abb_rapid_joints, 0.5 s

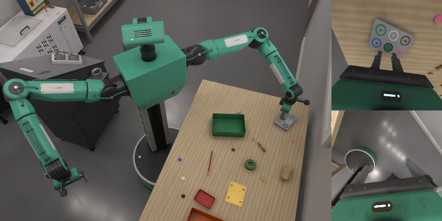R joints 20 118 -47 118 105 -57 7, 338 -590 249, 0 0 -100, 0 -100 0, 110. L joints 41 86 -70 83 90 -61 27, 429 689 63, -1 0 -100, 50 -86 -1, 30. Torso joints 763. Base. Camera 995 -298 1433, -56 21 -80, 45 89 -9
T_ROB_R: MoveAbsJ [19.7,118.4,-47.3,117.8,105.2,-57.0,6.9], vmax, fine, tool0;
T_ROB_R: g_MoveTo 110.0;
T_ROB_L: MoveAbsJ [40.9,85.7,-69.7,82.7,90.1,-61.4,26.7], vmax, fine, tool0;
T_ROB_L: g_MoveTo 29.5;
Set_torso [763.2];
Set_base [0.0,0.0,0.0];

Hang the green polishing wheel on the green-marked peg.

T_ROB_L: MoveAbsJ [40.3,82.9,-69.8,79.5,89.6,-60.5,26.0], vmax, fine, tool0;
